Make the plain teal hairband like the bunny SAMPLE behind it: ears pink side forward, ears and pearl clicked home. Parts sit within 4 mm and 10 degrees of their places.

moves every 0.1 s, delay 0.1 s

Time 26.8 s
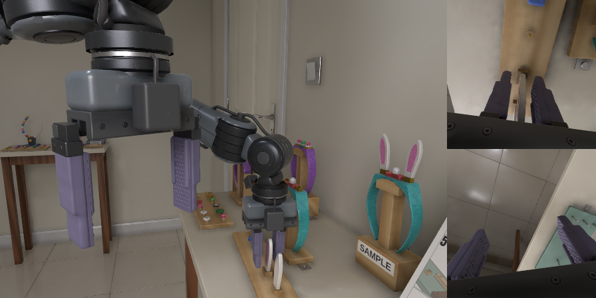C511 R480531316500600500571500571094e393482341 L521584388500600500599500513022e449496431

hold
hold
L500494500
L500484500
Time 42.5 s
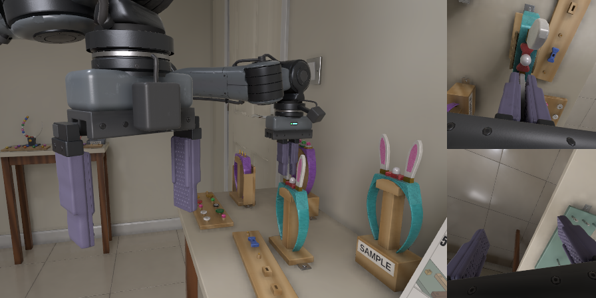C511 R480530316500600500571500571094e393481341 L536547422500600500403500474010e457494444

hold
hold
hold
L501493500
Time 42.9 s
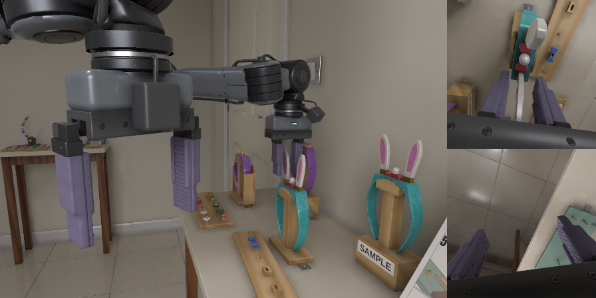C511 R480531316500600500571500571094e393481341 L536547422500600500403500474034e457494444

L501482500
L501468501
L500456500
L491458491500500500500e506494527
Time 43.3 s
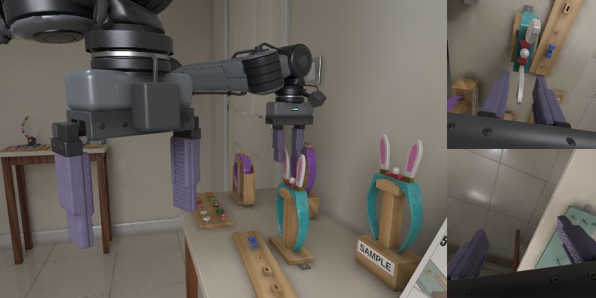C511 R480531316500600500571500571094e393481341 L536534422500600500403500474034e462491455

L477472477e486504508
L467487467e477508497
L466496467e481506496
L473499473e488504499
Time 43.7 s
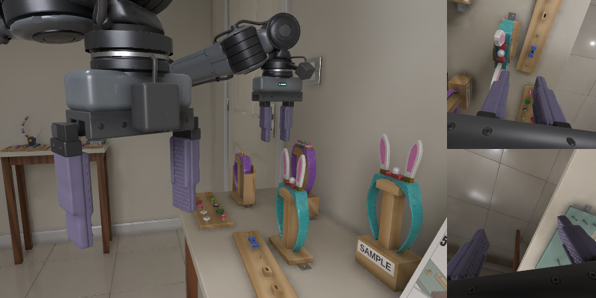C511 R480531316500600500571500571094e393481341 L525526412500600500403500474034e457493457

L480500479e493502499
L487500486e497501499
L495500494e498501499
hold
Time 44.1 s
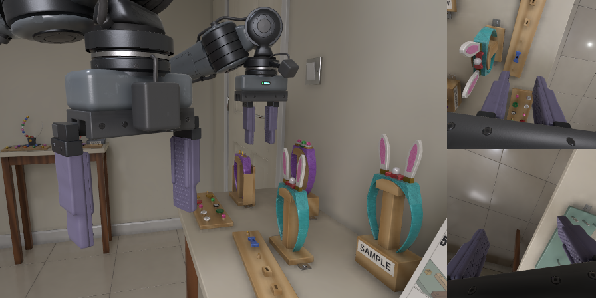C511 R480531316500600500571500571094e393482341 L517526404500600500403500474034e454494457

hold
hold
L500500500
hold
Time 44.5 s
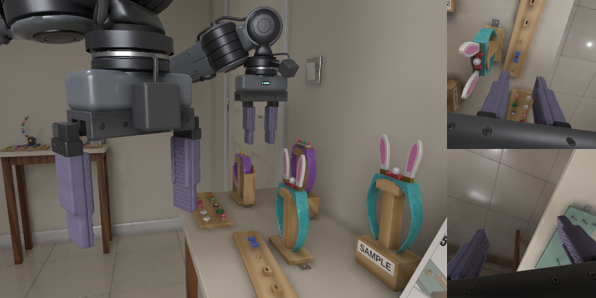C511 R480531316500600500571500571094e393482341 L518526404500600500403500474034e454494457

hold
hold
hold
hold
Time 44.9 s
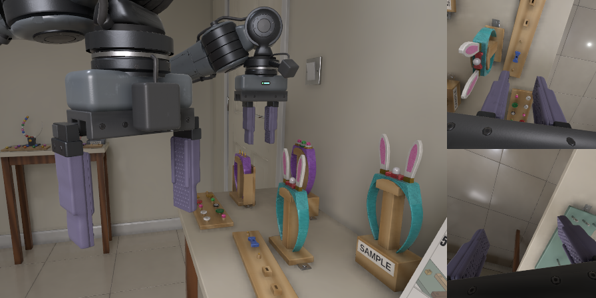C511 R480531316500600500571500571094e393482341 L517526404500600500403500474034e454494457

done
